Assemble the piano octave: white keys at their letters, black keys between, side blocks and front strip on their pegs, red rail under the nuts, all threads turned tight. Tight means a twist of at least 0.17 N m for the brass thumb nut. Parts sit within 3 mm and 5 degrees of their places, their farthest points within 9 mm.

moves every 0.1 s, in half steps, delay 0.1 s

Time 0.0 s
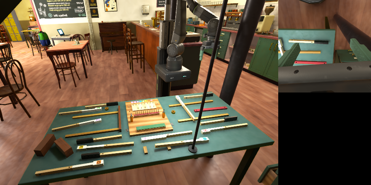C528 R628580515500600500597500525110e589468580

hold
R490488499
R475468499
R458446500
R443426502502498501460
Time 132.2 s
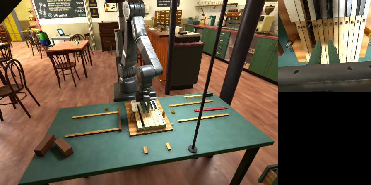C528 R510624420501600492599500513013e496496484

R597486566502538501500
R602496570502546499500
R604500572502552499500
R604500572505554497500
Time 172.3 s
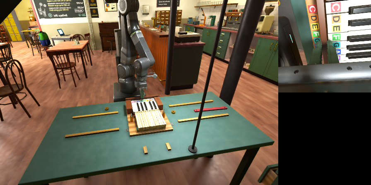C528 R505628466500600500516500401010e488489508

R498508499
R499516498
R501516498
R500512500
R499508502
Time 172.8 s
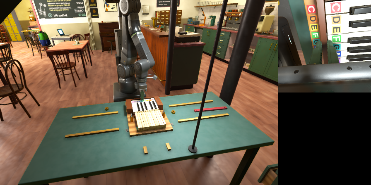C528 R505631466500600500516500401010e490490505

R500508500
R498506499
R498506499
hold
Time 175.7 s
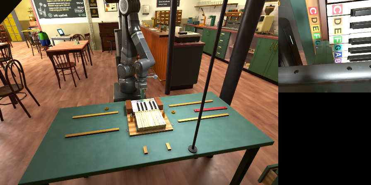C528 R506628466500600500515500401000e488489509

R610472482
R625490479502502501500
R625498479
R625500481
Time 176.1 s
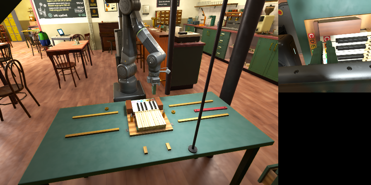C528 R528620463499600500515500401018e492490509

R627502481
R625502481501502498500
R625500479
R625500479
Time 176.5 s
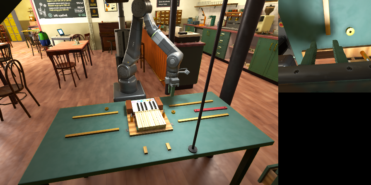C528 R555620458499600500514501401034e509495502

R623500480
R623500480
R623500480498502499500
R623500480
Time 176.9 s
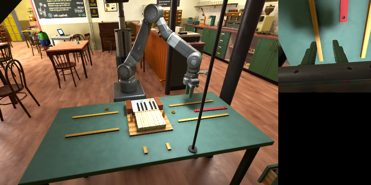C528 R583620454499600501514501401034e527503497

R622500482501504498500
R622500482
R618504481
R605512483
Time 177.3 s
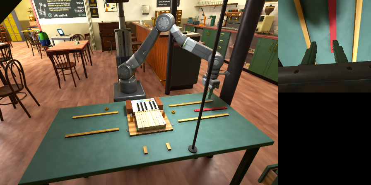C528 R611620449499600501511501401034e544516493

R588522486
R557534492
R530542496
R511536499
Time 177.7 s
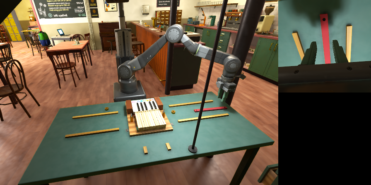C528 R630626446499600501511501401034e558531490

R502526501
R498512501
hold
hold
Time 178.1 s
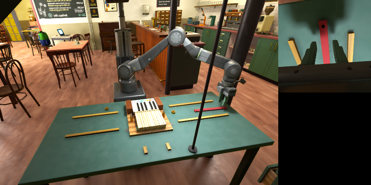C528 R632632446499600501511501401034e560534490

hold
hold
hold
R498496501
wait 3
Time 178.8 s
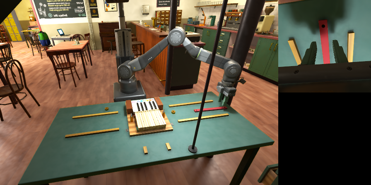C528 R632632446500600501511501401034e560534490

R477504499
R459512496
R447516495
R443520496
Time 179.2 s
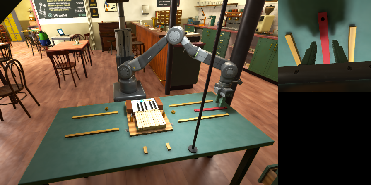C528 R627633446500600500511500401034e558531489

R449518495
R459520496
R473520498
R485520500
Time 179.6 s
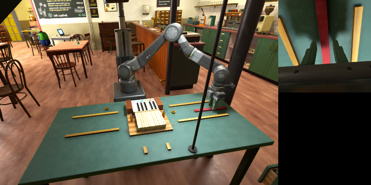C528 R616638444500600501511501401034e554527488

R494516500
R498510499
R498504501
R498500501
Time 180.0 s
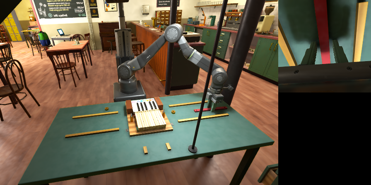C528 R615642444500600501511501401034e554528487

hold
R499498502498500499466
hold
R498498501500500500500
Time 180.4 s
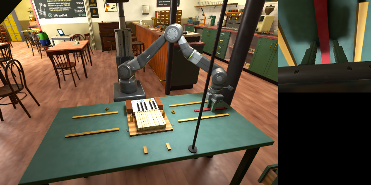C528 R615642444500600500511500401034e554528488

hold
hold
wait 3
R500480500
R500458500
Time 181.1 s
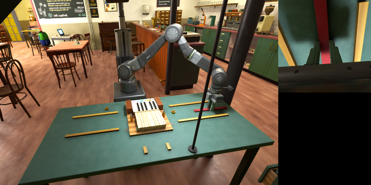C528 R615642444500600500511500401019e554528488

R496430501
R485414500
R457414491
R424428484
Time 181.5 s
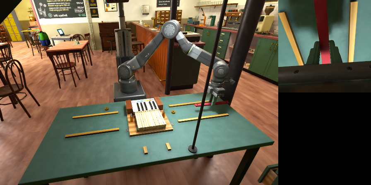C528 R614629444500600500511500401019e549522490

R399454476500498500500
R385480474
R381494473
R381496473499498502500
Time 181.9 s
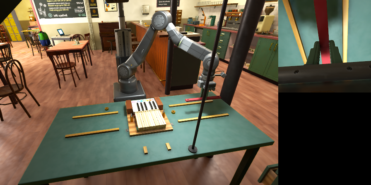C528 R594618439500600500512500401019e534510490

R383498474
R383500474
R381498473
R380498475
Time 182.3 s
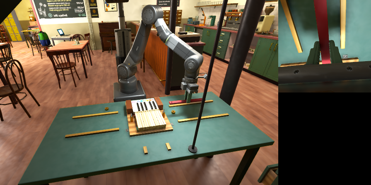C528 R568618433500600500513500401019e520502488

R380498475500498500500
R383498474500494500500
R385498472
R388500475
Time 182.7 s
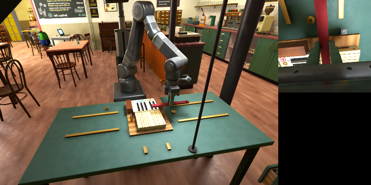C528 R542618428501600500515500401019e508498488

R401500477
R414504481
R431508486
R447510488499500502500
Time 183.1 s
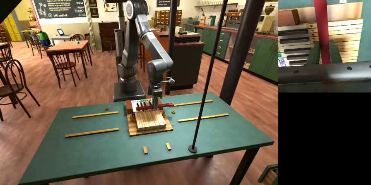C528 R520619423500600500516500401019e499496486

R465510492
R480512496
R492508500
hold
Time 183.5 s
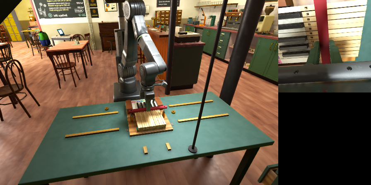C528 R512621421500600500516500401019e497496483

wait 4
R502500501
hold
hold
hold
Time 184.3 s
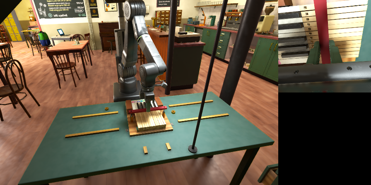C528 R512622420500600500516500401019e497497483

R498504501
R498510501
R499514502
R499514502
R499514502
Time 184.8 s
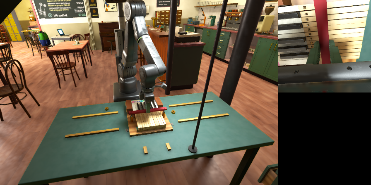C528 R512624421500600500516500401019e498497481

R499514502
R499514502
R499514502
R499508502
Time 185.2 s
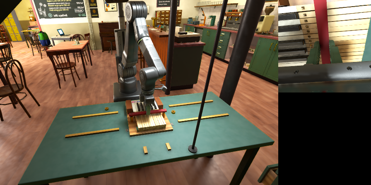C528 R512628421500600500516500401019e499499479

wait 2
R498498501500500500510
R498500501500500500507
hold
R500498500
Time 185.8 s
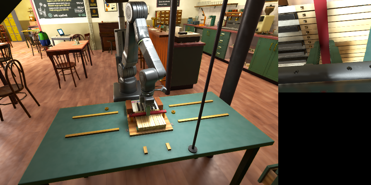C528 R512629421499600500516500401019e499499478

hold
R499500502
hold
hold
hold
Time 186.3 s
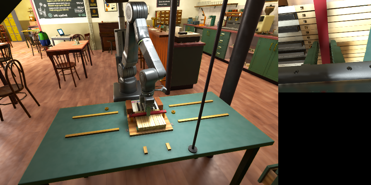C528 R512629421499600500516500401026e499499478

R503482503
R509464505500494500500
R527460514500470500500
R548466522500448500512
R551478524500434500500
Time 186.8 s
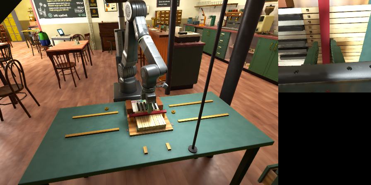C528 R515623422499600500525500403026e499497483

R546488522500426500500
R542494521501424498500
R542496521501424498500
R542498521500424500500
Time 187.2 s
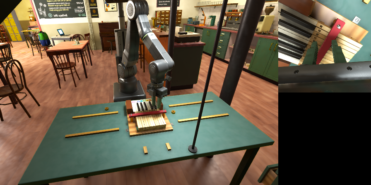C528 R524620426499600500566500425029e501496488

R542498521500424500500
R542500519502424501500
R540500518502424501500
R540502518501422498500
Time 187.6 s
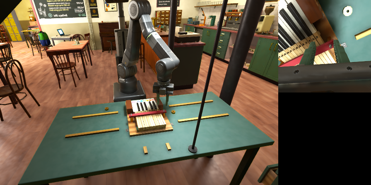C528 R535620431499600500598501481038e505496489

R542502521501422498500
R542504521500424500500
R540508520500424500500
R540512518501424498500
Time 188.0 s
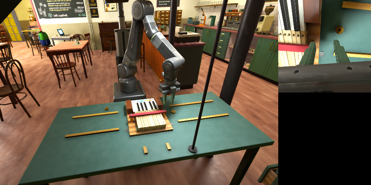C528 R544621435499600500592501539038e509497491

R539518518501426498500
R529530515500434500500
R519540512500446500500
R509536505500466500500
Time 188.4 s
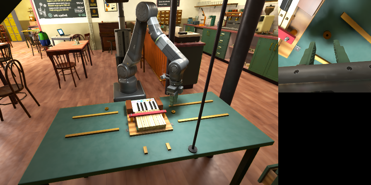C528 R553625439500600500558500581038e515500490

R501524502500482500500
R498512501
hold
hold
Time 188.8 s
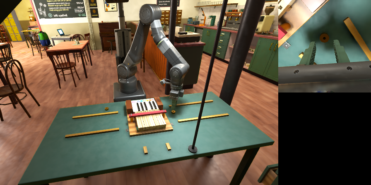C528 R554631439499600500543500590038e519502487

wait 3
R498498501
hold
hold
R498518501
R496538501
R496544499
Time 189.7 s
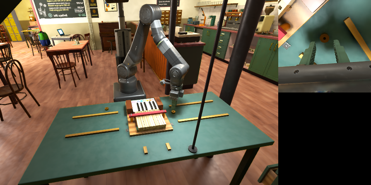C528 R554632439500600500543500590038e520503487

R498536499
R499524502
R499512502
R498504501
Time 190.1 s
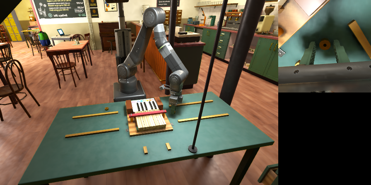C528 R554641439499600500543500590038e524506483

hold
hold
R498500501501500498462
hold
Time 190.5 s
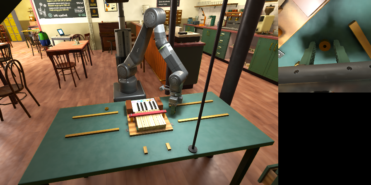C528 R554642439500600500543500590038e525507483

R498498499500500500500
R500498500
hold
hold
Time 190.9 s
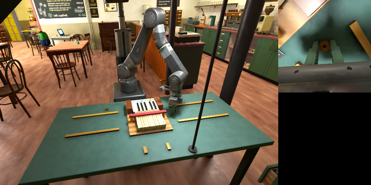C528 R554642439500600500543500590023e525507483

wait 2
R498480501
R498460501500498500500
R498442501500488500500
R498434501500476500500
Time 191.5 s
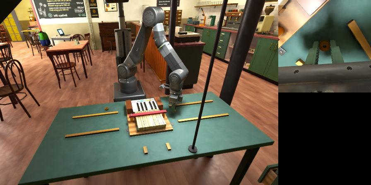C528 R554638439500600500542500591023e522505484

R498438501500456500500
R500450500500436500500
R500458500500428500500
R498462501500428500500
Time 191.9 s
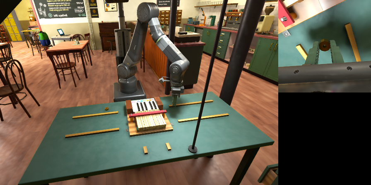C528 R554625439500600500511500599023e515500490

R496464499500428500500
R495466496500428500500
R492468493500428500500
R486468492500428500500
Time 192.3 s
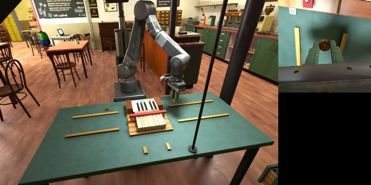C528 R553617439500600500457500590023e511497493

R483472489500428500500
R479476486500428500500
R476482482500428500500
R473486479500428500500
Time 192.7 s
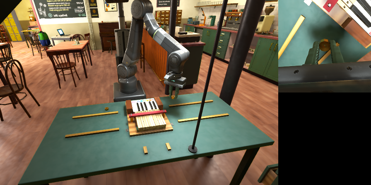C528 R550611436500600500416500555023e507495495

R473492479500428500500
R473496479500428500500
R471498477500428500500
R468500476500430500500
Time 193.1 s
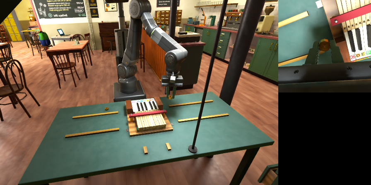C528 R544609432500600500400500503023e504495493

R464506475500438500500
R464512473498452499500
R475514480498474499500
R486514492500492500500
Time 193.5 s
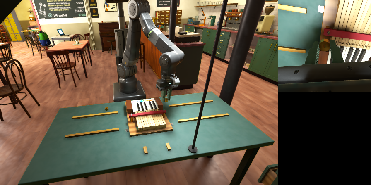C528 R538610426500600500408500462023e503496490

R492508498
R498502499
hold
hold
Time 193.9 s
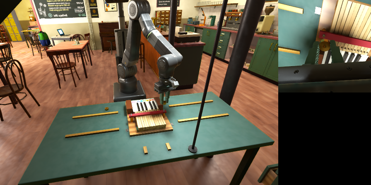C528 R535613424500600500411500455023e503496489

R499500502
R501502504
R501514504
R499526502
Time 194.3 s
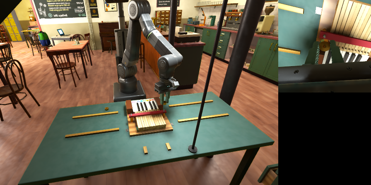C528 R536614425500600500411500455023e503496489

R498534499
R498534501
R499528502
R499520502
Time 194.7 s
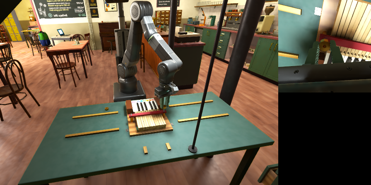C528 R536621425500600500411500455023e506498485

R498514501
R498510501
R498510501
R499510502
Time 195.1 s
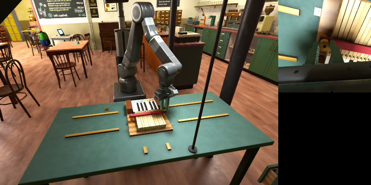C528 R536625424500600500411500455023e508499483

hold
hold
R499504502500526500504
R499504502500556500500
